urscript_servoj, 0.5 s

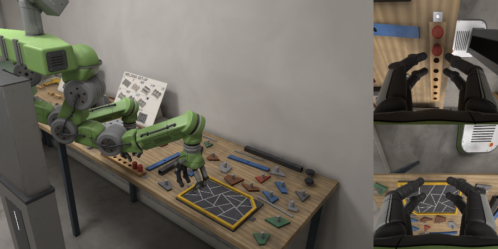R joints 59 -29 94 49 118 150 -31, 276 -524 156, 0 0 -100, 0 100 0, 44, tips 18 -30 146, 18 30 147, -18 30 147, -18 -30 147. L joints -45 -24 80 50 49 -134 94, 357 -82 81, 0 1 -100, -100 2 0, 34, tips 19 25 147, 18 -25 147, -18 -25 147, -18 25 147. Torso joints 780. Base. Camera -521 -1189 873, 69 60 -41, 65 -76 0
servoj([1.0295, -0.5127, 1.6393, 0.8549, 2.0609, 2.6181, -0.5383]) # right
rq_move(167) # right
set_thumb([0.018, -0.030, 0.146]) # right
set_index([0.018, 0.030, 0.147]) # right
set_middle([-0.018, 0.030, 0.147]) # right
set_ring([-0.018, -0.030, 0.147]) # right
servoj([-0.7932, -0.4250, 1.3880, 0.8772, 0.8574, -2.3356, 1.6328]) # left
rq_move(186) # left
set_thumb([0.019, 0.025, 0.147]) # left
set_index([0.018, -0.025, 0.147]) # left
set_middle([-0.018, -0.025, 0.147]) # left
set_ring([-0.018, 0.025, 0.147]) # left
set_torso([0.780])
set_base([0.000, 0.000, 0.0000])

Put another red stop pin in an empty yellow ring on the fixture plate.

servoj([1.0301, -0.5117, 1.6385, 0.8549, 2.0615, 2.6180, -0.5388]) # right
rq_move(166) # right
set_thumb([0.018, -0.029, 0.147]) # right
servoj([-0.8016, -0.4013, 1.2897, 0.8894, 0.7878, -2.2211, 1.5676]) # left
